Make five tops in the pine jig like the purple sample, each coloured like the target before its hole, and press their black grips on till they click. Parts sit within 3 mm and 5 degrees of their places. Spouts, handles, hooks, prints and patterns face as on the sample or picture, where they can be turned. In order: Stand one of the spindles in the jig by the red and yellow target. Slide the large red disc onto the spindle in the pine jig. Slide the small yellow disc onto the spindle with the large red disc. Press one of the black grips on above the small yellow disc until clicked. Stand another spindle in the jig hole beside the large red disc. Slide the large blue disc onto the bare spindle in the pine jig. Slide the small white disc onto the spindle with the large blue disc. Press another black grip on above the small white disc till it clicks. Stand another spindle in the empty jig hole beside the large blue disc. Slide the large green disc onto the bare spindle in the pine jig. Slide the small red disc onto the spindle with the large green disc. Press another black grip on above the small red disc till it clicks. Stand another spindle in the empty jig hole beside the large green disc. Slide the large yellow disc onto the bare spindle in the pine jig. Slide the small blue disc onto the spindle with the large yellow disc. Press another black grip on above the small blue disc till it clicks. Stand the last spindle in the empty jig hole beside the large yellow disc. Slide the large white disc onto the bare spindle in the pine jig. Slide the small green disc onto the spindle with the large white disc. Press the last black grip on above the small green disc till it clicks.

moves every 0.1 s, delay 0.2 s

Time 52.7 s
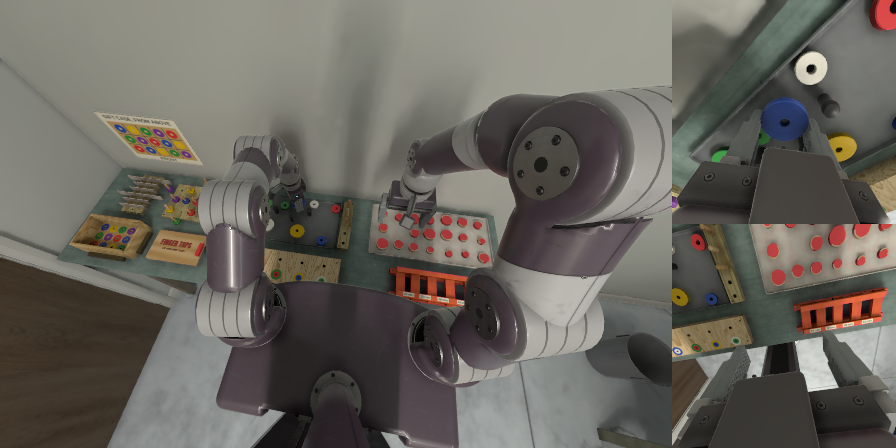C562 R543645329500600500599500484094e549536281 L460710386500600501549501413054e460600341

L487460474499492500500
L482469466499492500500
L478481460499491500500
L476493456499491500500
L476503454499491500500
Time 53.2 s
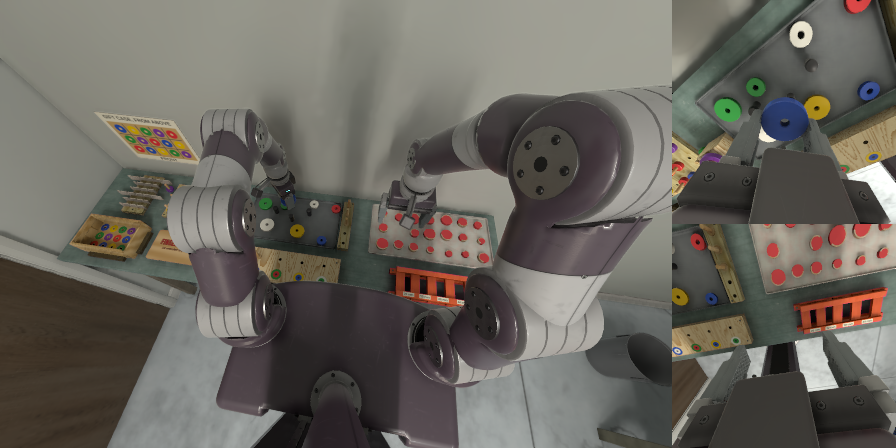C562 R543645329500600500599500484094e549536281 L454690374500600501560501420054e457578333

L476509454499491500500
L476512455499492500500
L477513456499492501500
L479513458499491501500
L481511462500492500500
